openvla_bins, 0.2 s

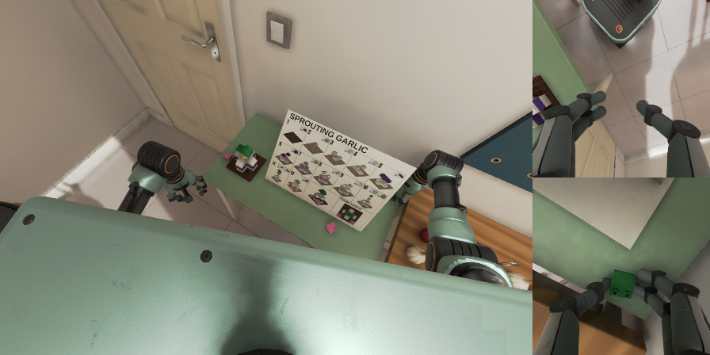R 498 60 826, -8 42 90, -4 -91 42, 30, tips 0 -21 145, 12 30 147, -12 21 147. L -254 57 709, 0 43 90, -86 47 -22, 42, tips 0 30 146, 12 -29 147, -12 -28 146. Base. Camera 1531, 0 -43 -90

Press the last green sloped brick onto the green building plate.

128 127 125 128 128 128 31 128 128 128 128 128 128 128 128 128 128 128 128 128 128 128 84 128 128 128 128 128 128 128 128 128 128 128 128
